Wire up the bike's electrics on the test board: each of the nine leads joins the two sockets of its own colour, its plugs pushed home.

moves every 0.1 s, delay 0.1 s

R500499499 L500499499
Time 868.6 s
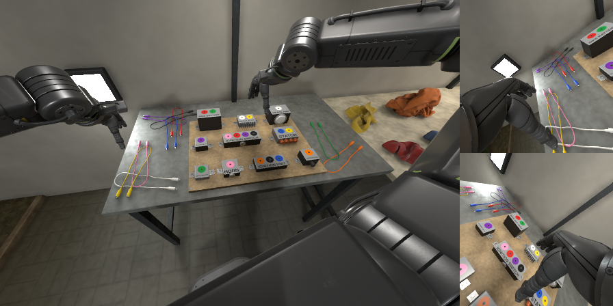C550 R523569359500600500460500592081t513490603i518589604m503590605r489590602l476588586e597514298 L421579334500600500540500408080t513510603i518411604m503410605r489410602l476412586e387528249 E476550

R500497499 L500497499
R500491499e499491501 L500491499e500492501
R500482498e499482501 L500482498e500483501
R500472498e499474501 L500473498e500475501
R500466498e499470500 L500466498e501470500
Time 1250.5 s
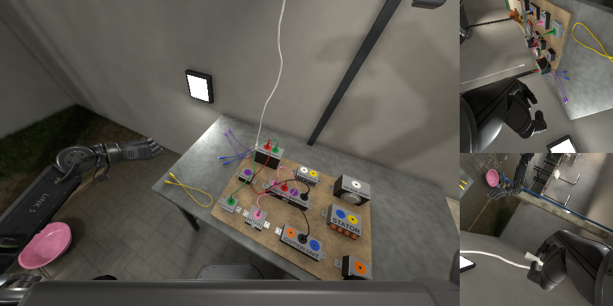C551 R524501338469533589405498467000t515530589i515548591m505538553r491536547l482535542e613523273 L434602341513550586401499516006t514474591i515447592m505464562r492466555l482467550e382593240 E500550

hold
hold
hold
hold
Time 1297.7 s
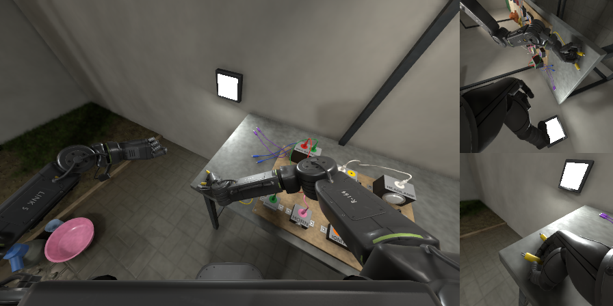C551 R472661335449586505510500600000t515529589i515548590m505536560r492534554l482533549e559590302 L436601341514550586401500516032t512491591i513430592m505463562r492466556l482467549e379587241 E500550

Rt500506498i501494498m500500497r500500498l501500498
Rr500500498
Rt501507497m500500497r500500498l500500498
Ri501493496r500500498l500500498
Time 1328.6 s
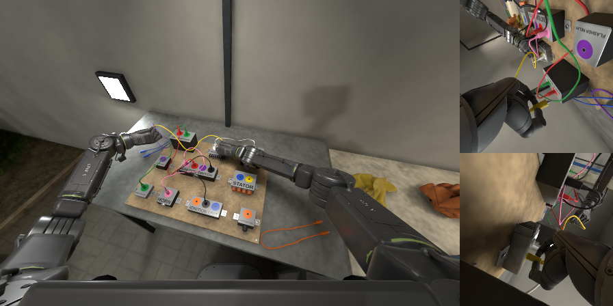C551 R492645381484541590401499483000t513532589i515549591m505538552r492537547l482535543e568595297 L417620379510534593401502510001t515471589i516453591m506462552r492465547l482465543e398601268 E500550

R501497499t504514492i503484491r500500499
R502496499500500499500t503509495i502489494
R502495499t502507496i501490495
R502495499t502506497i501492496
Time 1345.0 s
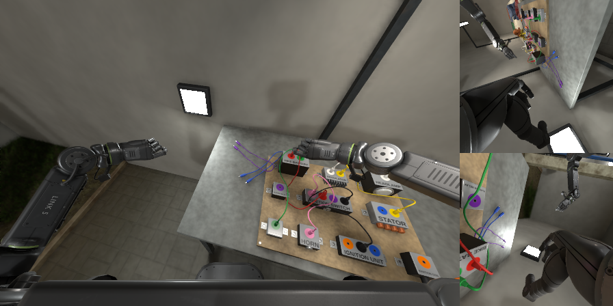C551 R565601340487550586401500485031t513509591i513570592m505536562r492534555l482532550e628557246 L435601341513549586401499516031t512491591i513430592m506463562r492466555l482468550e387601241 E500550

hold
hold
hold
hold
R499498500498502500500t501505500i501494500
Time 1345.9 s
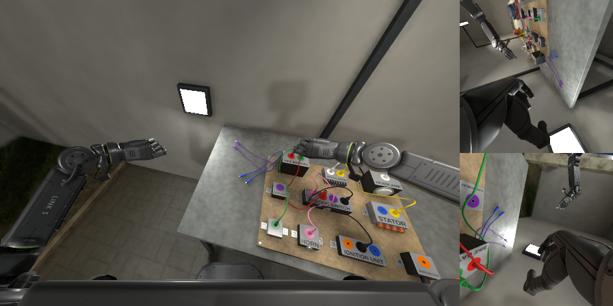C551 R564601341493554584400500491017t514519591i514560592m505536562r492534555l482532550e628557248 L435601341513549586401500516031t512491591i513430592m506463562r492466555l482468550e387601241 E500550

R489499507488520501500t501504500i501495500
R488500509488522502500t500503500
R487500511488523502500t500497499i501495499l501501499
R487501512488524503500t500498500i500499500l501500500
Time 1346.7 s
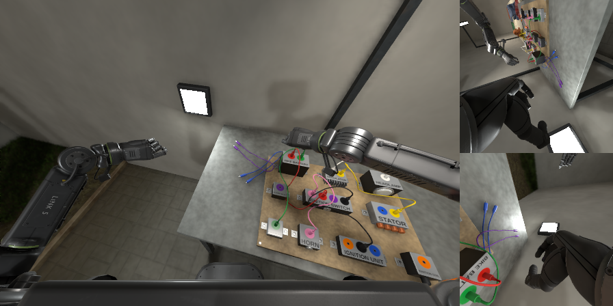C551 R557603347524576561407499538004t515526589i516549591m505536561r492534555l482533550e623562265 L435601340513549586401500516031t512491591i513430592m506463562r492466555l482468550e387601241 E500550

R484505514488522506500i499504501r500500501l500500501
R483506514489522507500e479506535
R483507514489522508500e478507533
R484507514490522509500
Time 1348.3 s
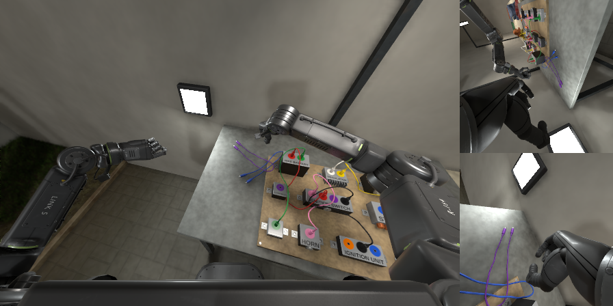C551 R535617365509600502483500599007t514525591i515553591m505536563r492534556l482533550e594577295 L436601340513549586401500516031t512491591i513430592m506463562r492466555l482468550e388601241 E500550

R485517512500522513500
R486517512501521514500
R486518512502521514500
R487518512503521514500
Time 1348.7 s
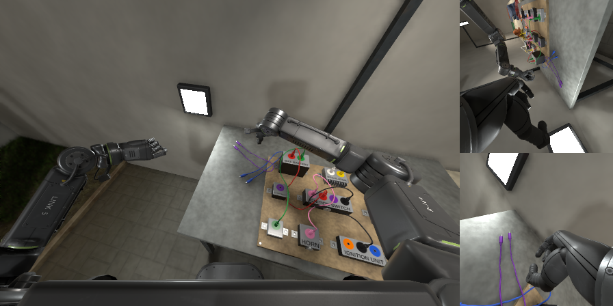C551 R530623370494600500508500600007t514525591i515553591m505536563r492534556l482533550e588582296 L436601340513549586401500516031t512491591i513430592m506463562r492466555l482468550e388601241 E500550

R487520511503522513500
R487521511504522513500
R487522510505522513500
R487523510506522512500
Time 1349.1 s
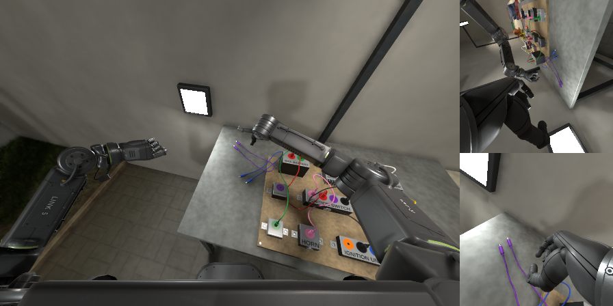C551 R524630374480598507532500595007t514525591i515553591m505536563r492534556l482533550e581588297 L436601340513549586401500516031t512491591i513430592m506463562r492466555l482468550e388601241 E500550

R487523509506522512500
R488524509507522512500
R489526508508522511500e475518497
R489527508509522510500e473517496
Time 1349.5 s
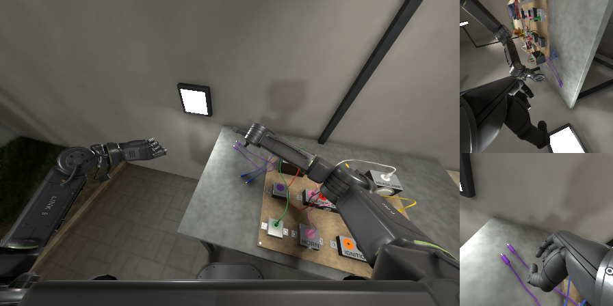C551 R520638378470593520555500584007t514525591i515553591m505536563r492534556l482533550e573595295 L436601340513549586401500516031t512491591i513430592m506463562r492466555l482468550e388601241 E500550

R490527507509521510500e471517496
R490526506509519509500e471515495
R492523505508517508500
R494520505506512505500
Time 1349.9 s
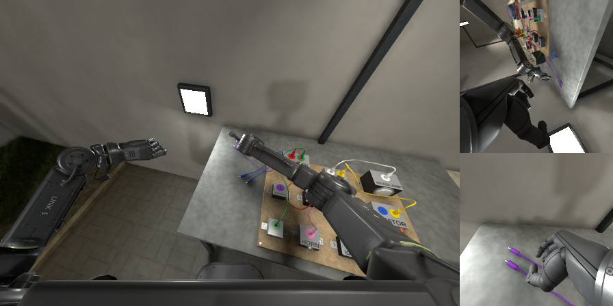C551 R516646382466587536573500569007t514525591i515553591m505536563r492534556l482533550e565600294 L436601340513549586401500516031t512491591i513430592m506463562r492466555l482468550e388601240 E500550

R495517505504508503500
R497511503
hold
R500501500
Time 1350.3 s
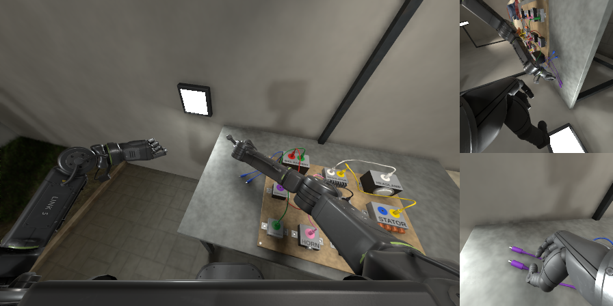C551 R514652384467584543579500562007t514525591i515553591m505536563r492534556l482533550e559602294 L436602340513549586401500516031t512491591i513430592m506463562r492466555l482468550e388601241 E500550

hold
hold
hold
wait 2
R503499499
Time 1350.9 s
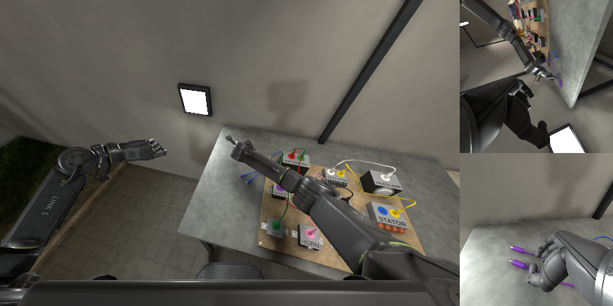C551 R514652384467584543579500561007t514525591i515553591m505536563r492534556l482533550e559602294 L436602340513549586401500516031t512491591i513430592m506463562r492466555l482468550e388601241 E500550

hold
hold
hold
hold
R497503504
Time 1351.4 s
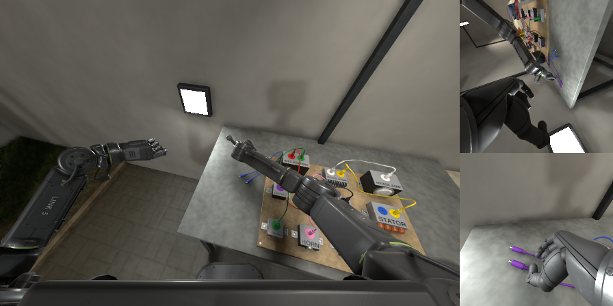C551 R515652384467584543579500561007t514525591i515553591m505536563r492534556l482533550e559602294 L436602340513549586401500516031t512491591i513430592m506463562r492466555l482468550e388601241 E500550

R492506508499500500500
R488511512498500499500
R488513512
R491514509
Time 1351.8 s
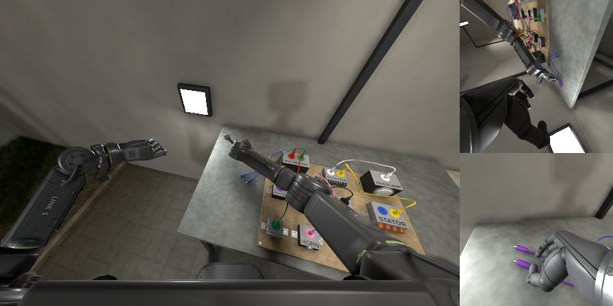C551 R511655387467585541579500561007t514525591i515553591m505536563r492534556l482533550e551600296 L436602340513549586401500516031t512491591i513430592m506463562r492466555l482468550e388601240 E500550

R495514504
R499513500
R501510499
hold
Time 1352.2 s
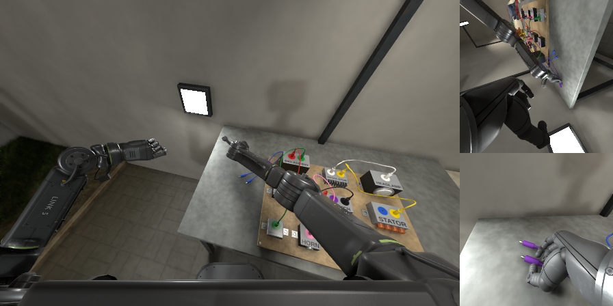C551 R510660389468585541579500561007t514525591i515553591m505536563r492534556l482533550e545599296 L436602340513549586401500516031t512491591i513430592m506463562r492466555l482468550e388601240 E500550

R501502499e497496503
hold
hold
hold
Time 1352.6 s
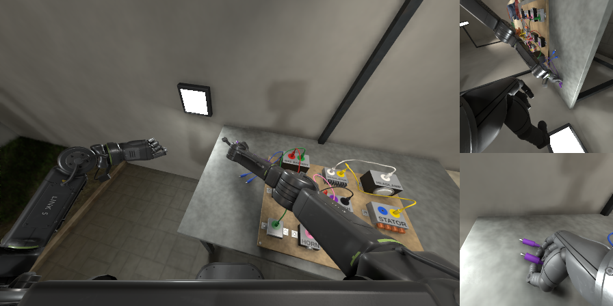C551 R510660389468585541579500561006t514526590i515553591m505536563r492534556l482533550e545598297 L436601340513549586401500516031t512491591i513430592m506463562r492466555l482468550e388601241 E500550

hold
hold
Rt500506500i500495500
hold
Ri501495500
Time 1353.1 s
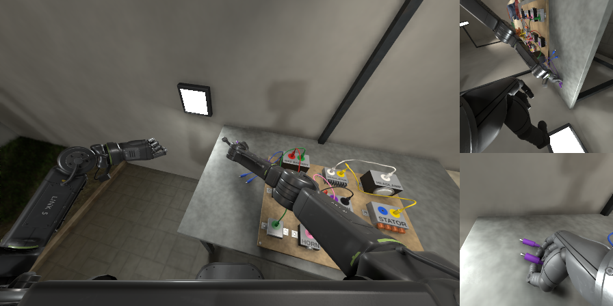C551 R510660389468585541579500561003t515528591i515551592m505536563r492534556l482533550e545597297 L436601340513549586401500516031t512491591i513430592m506463562r492466555l482468550e388601241 E500550

Rt500501499i500497499
Rt501508495i502491495m500500498r500500498l500500498
Rt502514491i503485490m500500497l501500498
Ri503486491r500500497
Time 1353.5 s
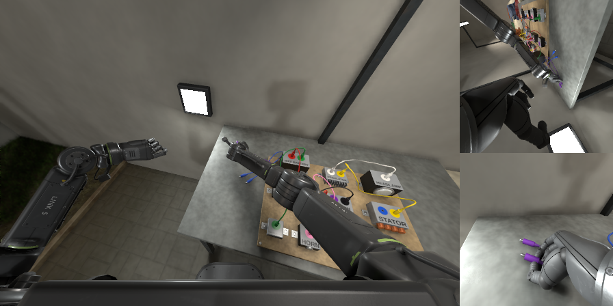C551 R510661389468585541579500561000t515530590i515549591m505536562r492534555l482533549e545597297 L436601340513549586401500516031t512491591i513430592m506463562r492466555l482468550e388601241 E500550

Rt501509496i501491495m500500497l501500498
Rt501506497i501493497m500500497r500500498
Rr500500498l500500498
R501498499m500500497r500500498l500500498
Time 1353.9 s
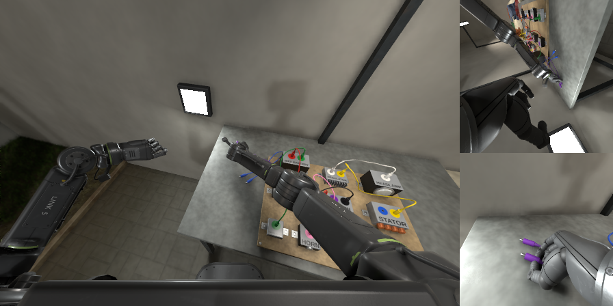C551 R510661389468585541579500561000t515530590i515549591m505536558r492534552l483533547e545598297 L436601340513549586401500516031t512491591i513430592m506463562r492466555l482468550e388601241 E500550

R501495499r500500498
R501488499
R501479498m500500498r500500498l500501498
R502474498
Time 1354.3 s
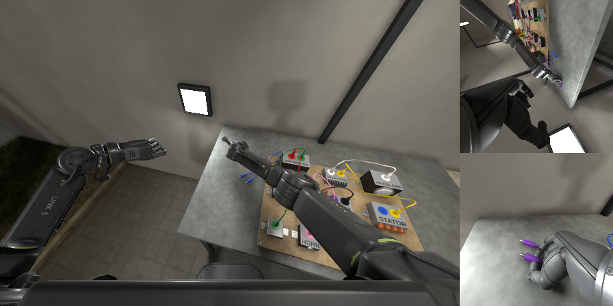C551 R510659389468585541579500561000t515530590i516549591m505536555r492533550l482533545e547597297 L436601340513549586401500516031t512491591i513430592m506463562r492466555l482468550e388601241 E500550

R501473498
R501479499m500501499r500501499l500501499
R501487499
hold
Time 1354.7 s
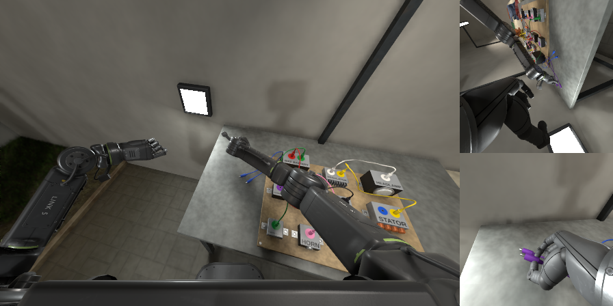C551 R510651389468585541579500561001t515530590i516549591m505537554r492534549l482534544e551597298 L436601340513549586401500516031t512491591i513430592m506463562r492466555l482468550e388601241 E500550

hold
Rm500501499r499501499l500501499
hold
R501497499
R502489499
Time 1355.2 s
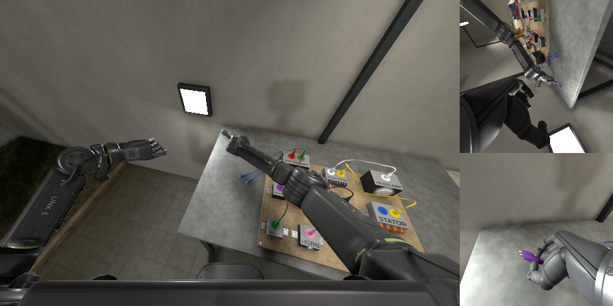C551 R510650389468585541579500561001t515530590i516549591m505538552r491535547l482535543e552597298 L436601340513549586401500516031t512491591i513430592m506463562r492466555l482468550e388601241 E500550

R502479498500499500500
R504465498500496499500
R505454497500492497500
R506442497500487495500t501508497i501492496r500501499e531482509
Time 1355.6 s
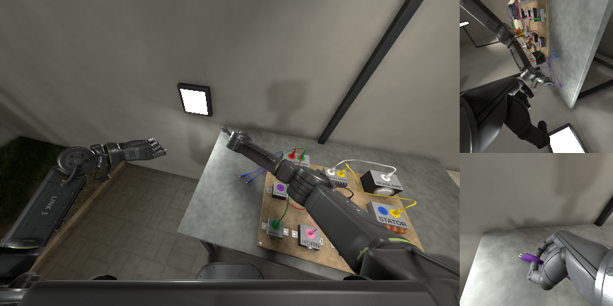C551 R511641388467586540577499564001t515530590i516549591m505538552r491535547l482535543e557595298 L436601340513549586401500516031t512491591i513430592m506463562r492466555l482468550e388601240 E500550

R505435495501483493500t501510496i501491495e534477510
R505432495502479492500t501511495i502489494e535474509
R505434493503477491500t501513493i502488493e533475507
R505439493504476491500t502514492i503486491e531474506
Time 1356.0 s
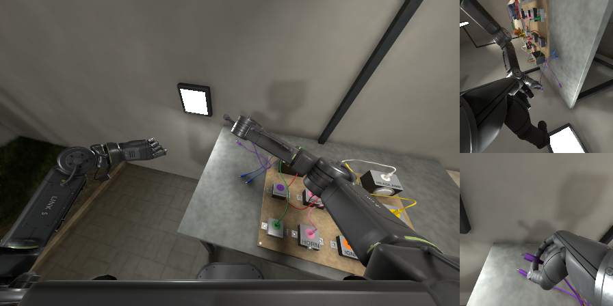C551 R512620387467588535561492579001t514530590i519548591m505538552r491536547l482536542e568588301 L436601340513549586401500516031t512491591i513430592m506463562r492466555l482468550e388601240 E500550

R504443493504476491500t503516490i500485490e529474504
R503447493505476492500i500486491e526475503
R503450492506477492500e525476501
R503452492507477493500
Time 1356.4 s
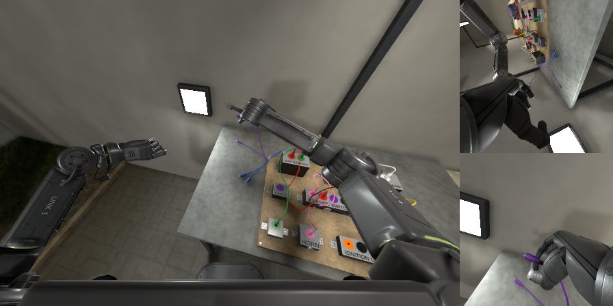C551 R513602385467589531537482591000t515530590i515548591m505538552r491536547l482536542e578580302 L436601340513549586401500516031t512491591i513430592m506463562r492466555l482468550e388601240 E500550

R503455491507477493500
R503457491508477493500t502514492i502487493
R503459491509477493500t502512493i502489494
R503460491510477493500t502511494i502490495
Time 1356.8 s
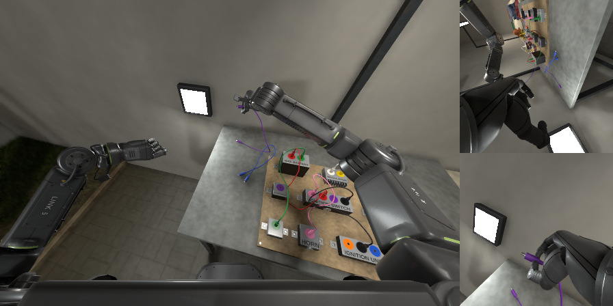C551 R513588382467589530510472595000t515530590i518548591m505538552r491536547l482536542e585573301 L436601340513549586401500516031t512491591i513430592m506463562r492466555l482468550e388601240 E500550

R503462490510477493500t502507497i499494497
R503462490511478493500t502509495i497492495
R503464490511478494500t502508496i497493496e517480495
R502465489512479494500t502507496i500494497
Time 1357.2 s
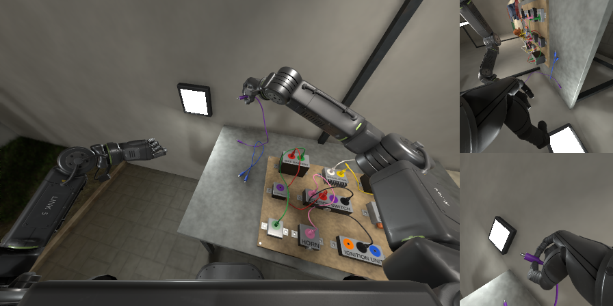C551 R514575380466589532483461590001t515530590i515549591m505538552r491536547l482536542e591567300 L436601340513549586401500516031t512491591i513430592m506463562r492466555l482468550e388601241 E500550

R502466489512479494500t501508496i501493497
R503467488513479494500t502510495i502491496
R503467488514479494500t501507496i501494497
R502468488514480493500t501508496i501493496
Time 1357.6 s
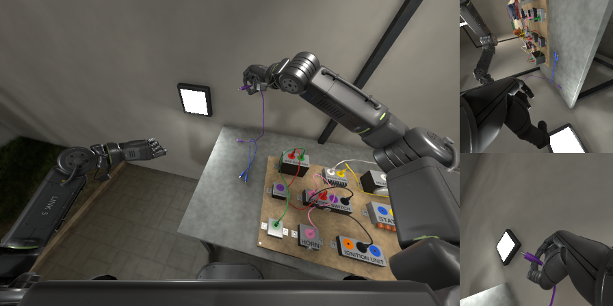C551 R514564376464586536460451577001t516530590i516549592m505538552r491536547l482536542e596562298 L436601340513549586401500516031t512491591i513430592m506463562r492466555l482468550e388601241 E500550

R502470489514481494500
R501478491510487495500t500507496
R501488495506493498500
hold
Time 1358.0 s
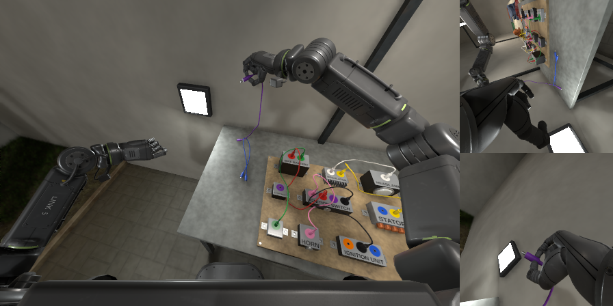C551 R515557374463583541445445562001t515530590i515549591m505538552r491536547l482536542e598558296 L436601340513549586401500516031t512491591i513430592m506463562r492466555l482468550e388601241 E500550

Ri501494497
hold
hold
hold
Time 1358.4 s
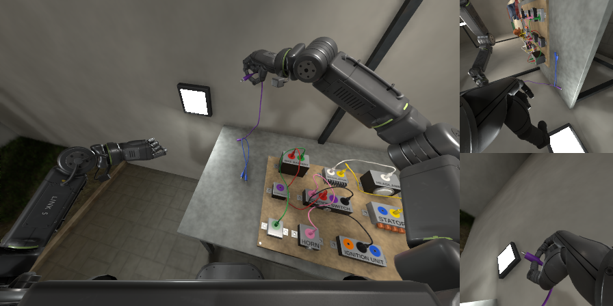C551 R515557374463583541444444562001t515530590i515549591m505538552r491536547l482536542e598558296 L436601340513549586401500516031t512491591i513430592m506463562r492466555l482468550e388601241 E500550

hold
R501500498
hold
hold
R500499498
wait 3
R501490495505494497500
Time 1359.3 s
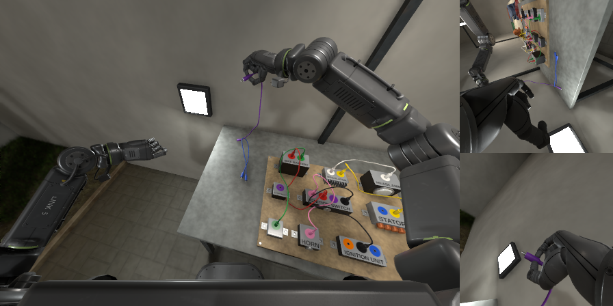C551 R515557374463583541445444562001t515530590i515549591m505538552r491536547l482536542e598559296 L436601340513549586401500516031t512491591i513430592m506463562r492466555l482468550e388601241 E500550

R502481491510488495500
R503473487514484493500
R503471486516482492500
R503472486517482492500
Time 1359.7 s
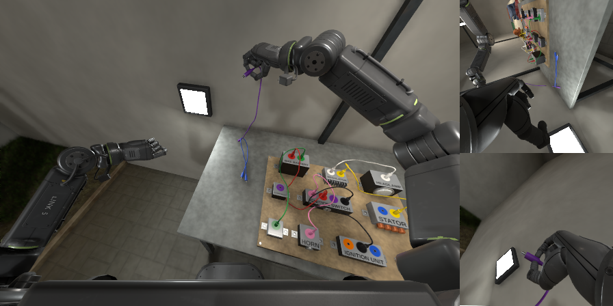C551 R515550371462580546432442545001t515530590i515549591m505538552r491536547l482536542e600556295 L436601340513549586401500516031t512491591i513430592m506463562r492466555l482468550e388601241 E500550

R503472486517483492500
R503472485517483491500
R503472485517484490500
R502472484518484490500
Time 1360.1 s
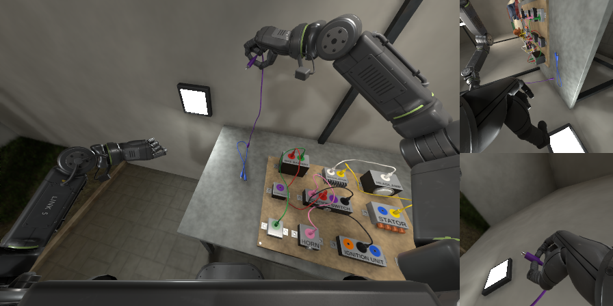C551 R516540367460574554420443519001t515530590i515549591m505538552r491536547l482536542e600554295 L435601340513549586401500516031t512491591i513430592m506463562r492466555l482468550e388601241 E500550

R502473484518485490500
R503473483518486489500
R504473483518486488500e498489501
R504473482518487488500e499486500
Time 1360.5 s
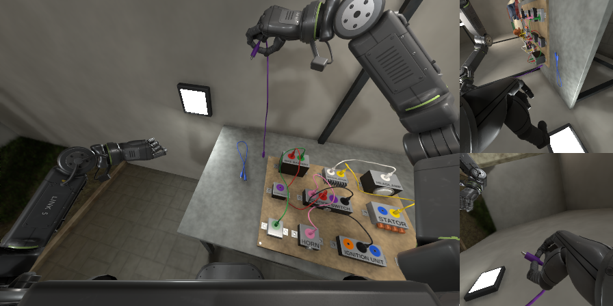C551 R516531362459567562412452495001t515530590i515549591m505538552r491536547l482536542e600552295 L436601340513549586401500516031t512491591i513430592m506463562r492466555l482468550e388601241 E500550

R504472481518488487500 Le500500501
R504472479518489487500
R505471478518490486500
R506470475518491485500
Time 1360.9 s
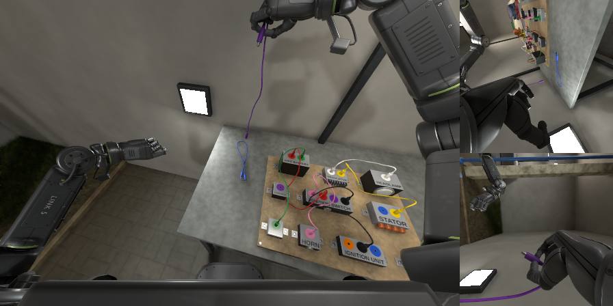C551 R518522356460560570408469474001t515530590i515549591m505538552r491536547l482536542e600546295 L436601340513549586401500516031t512491591i513430592m506463562r492466555l482468550e388601241 E500550

R507467472518494485500
R509464468516499487500
R510463465513504490500
R511465466510506493500
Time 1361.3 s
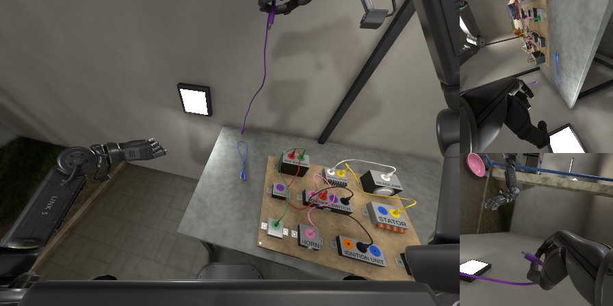C551 R520511347467552579406489467001t515530590i515549591m505538552r491536547l482536542e602539292 L436601340513549586401500516031t512491591i513430592m506463562r492466555l482468550e388601241 E500550

R511470469507505495500
R510478475504504497500
R507484482503502498500
R505491489
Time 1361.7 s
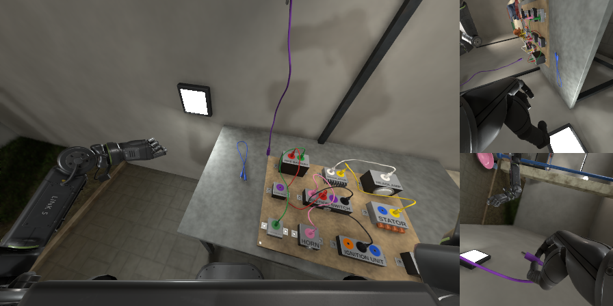C551 R524502339473548584404496472001t515530590i515549591m505538552r491536547l482536542e604533289 L435601340513549586401500516031t512491591i513430592m506463562r492466555l482468550e388601241 E500550

hold
hold
hold
hold
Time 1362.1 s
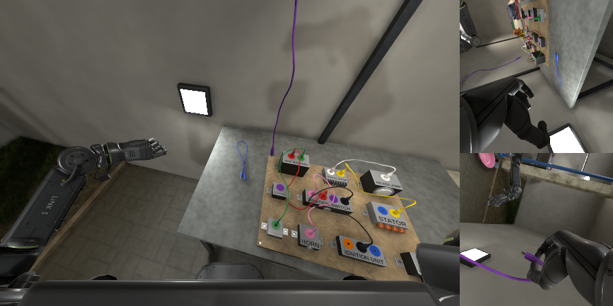C551 R524501338473547584404496472001t515530590i515549591m505538552r491536547l482536542e604533289 L435601340513549586401500516031t512491591i513430592m506463562r492466555l482468550e388601241 E500550

R500499498
hold
hold
hold
